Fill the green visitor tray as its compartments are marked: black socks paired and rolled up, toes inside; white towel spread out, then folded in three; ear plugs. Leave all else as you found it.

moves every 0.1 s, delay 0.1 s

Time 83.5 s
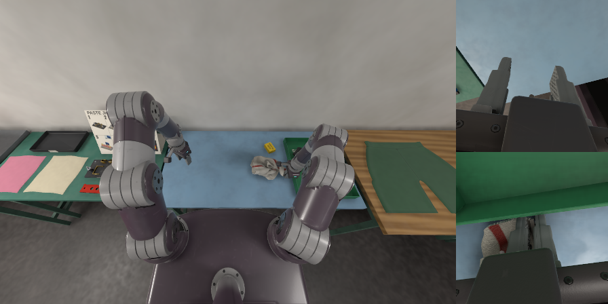C556 R594715357500600508500508400010e583592330 L444672359500600500587500450050e449556321 E500556

R499502503499500500495
R500502503
hold
hold
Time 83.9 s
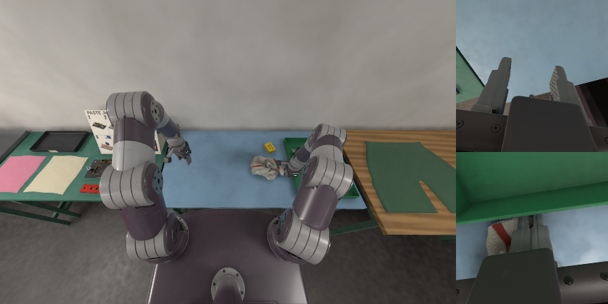C556 R594715359500600507500507400005e583592331 L444672359500600500587500450050e449556321 E500556

R500502499500500500490
hold
hold
R482488498499497500500 L492499498500501500500
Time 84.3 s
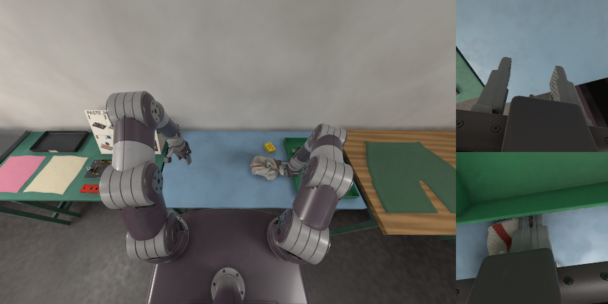C556 R594715359500600507501507400004e583592331 L444672359500600500587500450050e449556321 E500556

R465474498499493500500 L483500497
R459466499499492499500 L478500496500501500500
R458464498498492500500 L478499495500502500500
R459464498498491500500 L480499496
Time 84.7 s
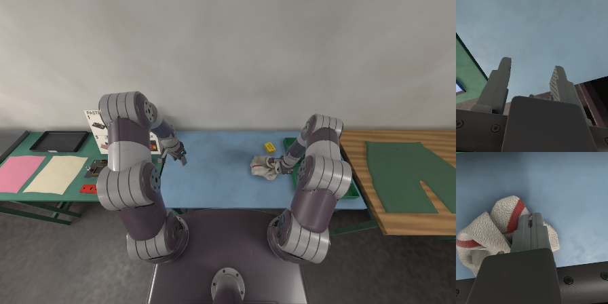C556 R580704358501600506510506401003e574582331 L437672357500600500586500449050e445556320 E500556

R459465498498491500500 L481499496501501500500
R460465499498491501500 L480499496500502500500
R459465499498491501500 L480499496
R459465499498491500500 L481499497500501501500
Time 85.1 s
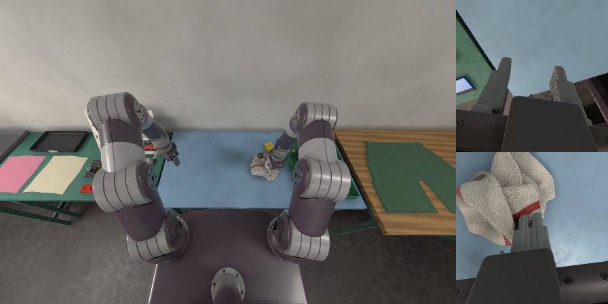C556 R563689358500600504523504403003e560569328 L428672356501600500584499446050e440557319 E500556

R460464499499492500500 L482499496501501501500
R460464499499492501500 L483499496500502500500
R460464499498491501500 L485499496500502500500
R461464500498491500500 L487500497
